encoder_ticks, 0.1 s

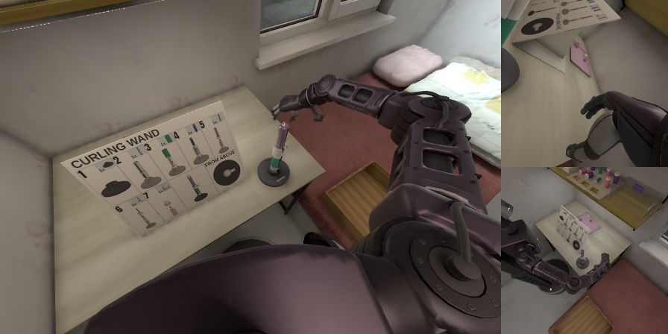R joints 79 53 -98 71 128 -40 -78, 584 -249 873, 25 1 -97, 36 93 10, 52, tips 13 7 105, 20 71 105, 6 72 106, -9 34 55, -18 32 50. Torso joints 655. Base. Camera 115 -17 1359, 49 -10 -87, -20 -98 0
2943,2654,935,2854,3505,1592,1162,52,13,7,105,20,71,105,6,72,106,-9,34,55,-18,32,50,655,0,0,2048

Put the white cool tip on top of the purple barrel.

2943,2654,934,2854,3505,1592,1162,52,13,7,105,20,71,105,5,73,105,-9,34,55,-18,32,50,655,22,2,2116
